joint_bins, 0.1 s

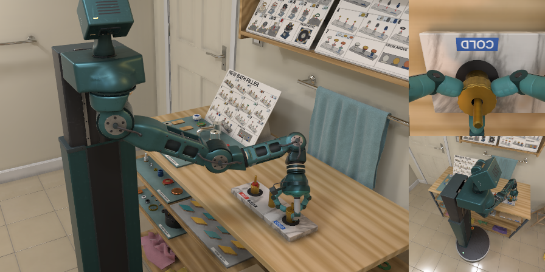R joints -70 57 45 -41 -107 -90, 333 499 50, 0 0 -100, -86 51 0, 34, tips 0 -25 135, 22 13 135, -22 12 135. Torso joints 558. Base. Camera 1197 -385 899, -77 48 -42, 52 85 1

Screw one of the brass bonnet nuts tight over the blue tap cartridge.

128 131 120 128 128 134 33 128 123 130 135 132 132 120 132 133 128 128 128 128
